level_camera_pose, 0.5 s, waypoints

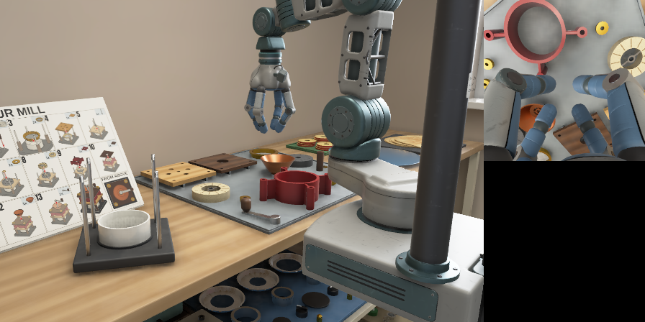R 72 207 1151, 0 100 -1, -86 0 52, 36, tips 0 -28 158, 28 0 158, 0 27 158, -28 0 158. Base. Camera 397, 0 26 97, 100 0 0
R518552538500600499414500552036t500500500i500500500m500500500r500500500 B500500500

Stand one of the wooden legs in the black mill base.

R551556575500600500424500565036
